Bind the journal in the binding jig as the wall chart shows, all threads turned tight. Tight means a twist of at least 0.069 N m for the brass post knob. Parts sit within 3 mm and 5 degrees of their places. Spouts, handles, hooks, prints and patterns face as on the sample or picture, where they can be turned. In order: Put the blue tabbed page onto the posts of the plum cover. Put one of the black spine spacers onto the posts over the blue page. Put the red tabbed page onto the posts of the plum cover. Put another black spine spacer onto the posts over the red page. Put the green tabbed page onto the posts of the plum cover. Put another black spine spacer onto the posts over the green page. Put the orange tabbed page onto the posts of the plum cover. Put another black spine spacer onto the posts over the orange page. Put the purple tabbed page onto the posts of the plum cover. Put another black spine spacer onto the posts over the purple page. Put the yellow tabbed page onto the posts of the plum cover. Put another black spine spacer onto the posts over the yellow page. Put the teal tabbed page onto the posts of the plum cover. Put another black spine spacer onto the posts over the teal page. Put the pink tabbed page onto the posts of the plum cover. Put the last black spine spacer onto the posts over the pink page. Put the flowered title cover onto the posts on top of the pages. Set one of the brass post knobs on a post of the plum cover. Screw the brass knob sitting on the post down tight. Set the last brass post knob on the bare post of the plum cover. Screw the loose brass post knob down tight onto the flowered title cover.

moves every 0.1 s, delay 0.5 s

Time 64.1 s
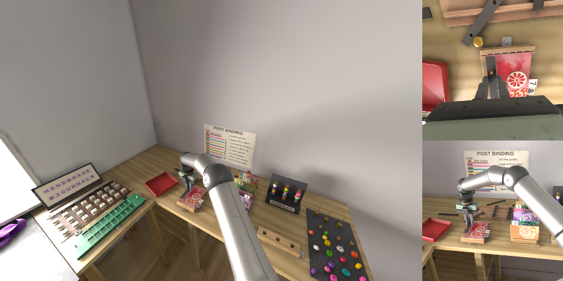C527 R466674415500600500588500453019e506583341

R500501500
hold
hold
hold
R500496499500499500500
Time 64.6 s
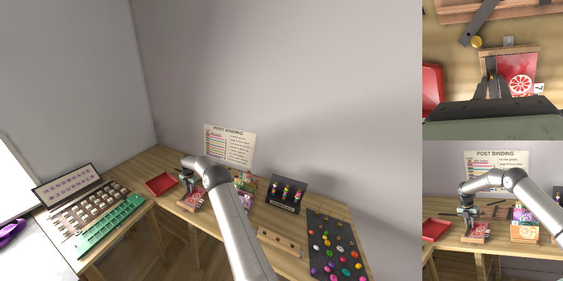C527 R466677415500600500588500453029e506584342

R502491498500498500500
R506481495500495499500
R510472492501491499500
R515467488502486499500
R521467486502484499500
R526471486502483499500
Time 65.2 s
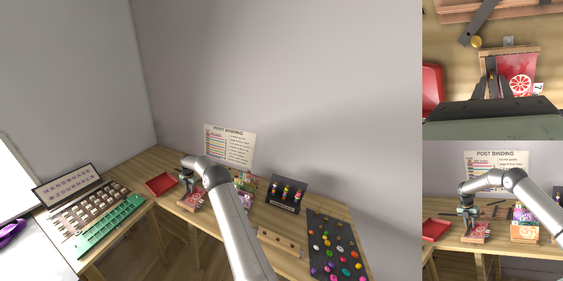C527 R466675415500600500589500455030e506583341

R530474487502483500489
R532478489502483500500
R534480490501484500500
R535482490501485500500
R537484491501485499500
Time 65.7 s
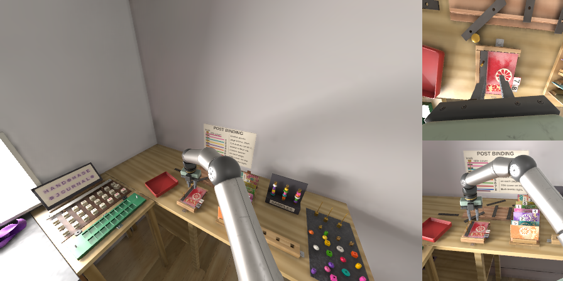C527 R474660409501600504597500476030e515566333

R538487492502484500500
R538490493502484501500
R539493494502483501500e529490487
R539496496503483501500
R541498497503483502500
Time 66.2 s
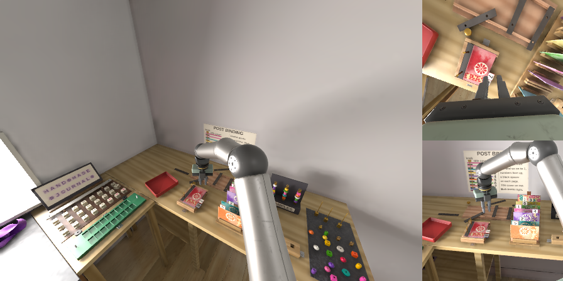C527 R493649404500600507600500507019e528553323

R540498497504482503500
R540501498504482503500
R540502499504482503500
R540503500505482503500
R541504499505483503500
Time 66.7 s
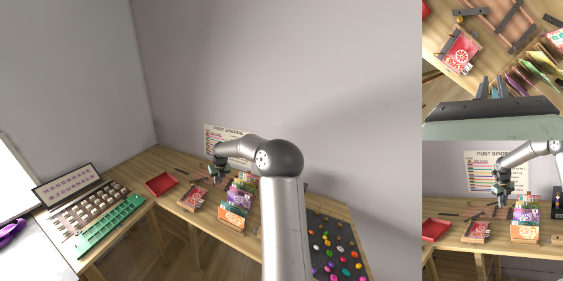C527 R514645400495599511593500538019e544547316

R540506499505483503500
R539506500505483504500
R538506501505483503500
R535506500505485503500
R525504500504489503500
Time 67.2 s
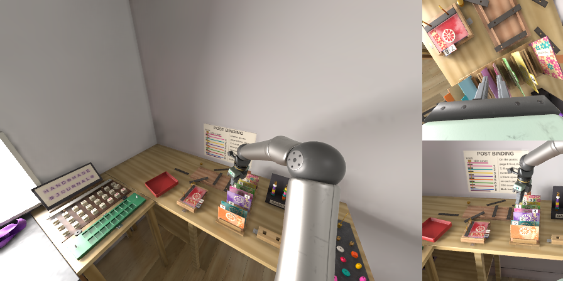C527 R537645400484597516574501567019e560547311

R516502500502493502500
R507501501501497500500
R503501500
hold
R500500500500500500500
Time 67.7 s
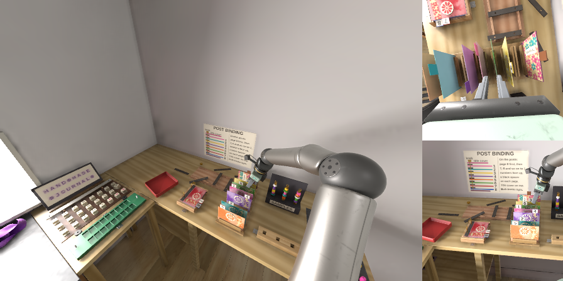C527 R557649400473594519551498586019e578553308

hold
hold
R500503500e504503501
R500508500
R500514501
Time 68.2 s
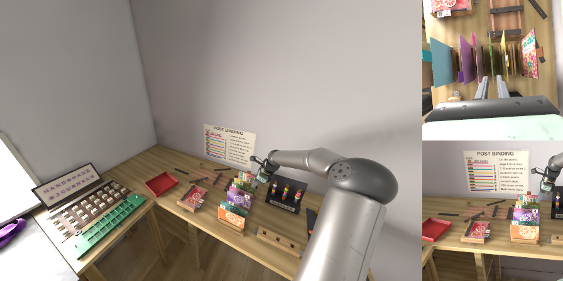C527 R560649400471594519547497588019e579554308

R499518501
R500519500
R501517500
R501513500
R500507500
R500502500
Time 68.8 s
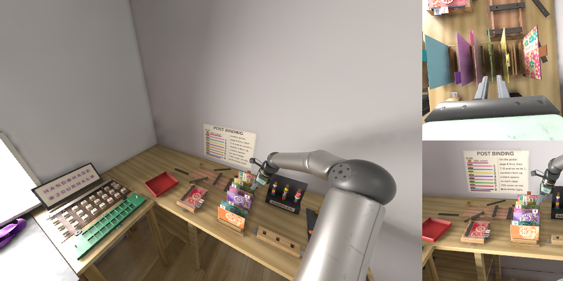C527 R560655400471594519547497588019e581556310

hold
R500500500500500500482
hold
hold
hold
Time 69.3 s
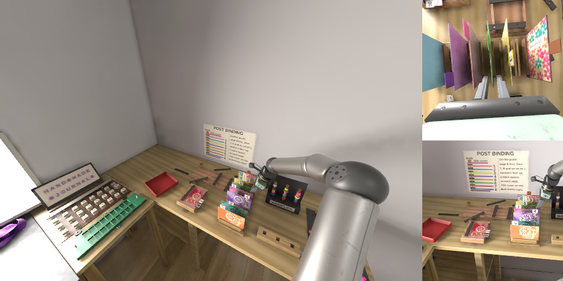C527 R560660400471594519547497588019e582559312

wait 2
R500496500
R499490500
R497480501501500502500
R494471503502500505500
R490465504504499508500
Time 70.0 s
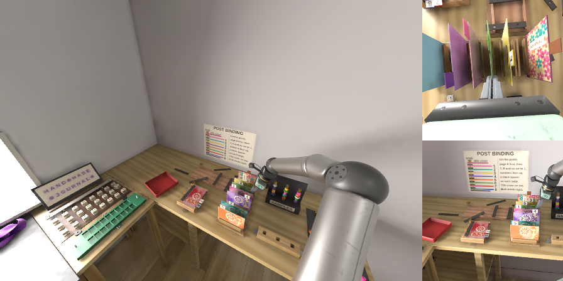C527 R560660400471594519547497588002e582559311

R486463507506499511500
R482462509507500514500
R478463511508500515500
R473465511507501513500
R471468511506504511500
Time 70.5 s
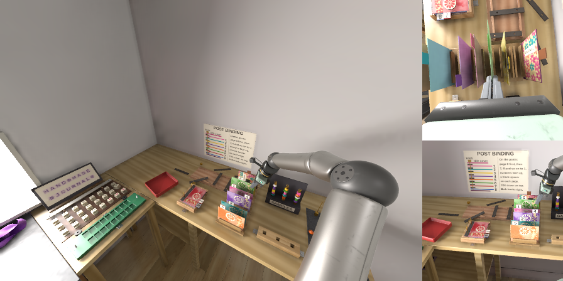C527 R556646402463590523547497588002e583555307

R468474508503508508500
R465480504499511504500
R462486501497513501500
R461490497496515500500
R461494495495515501500
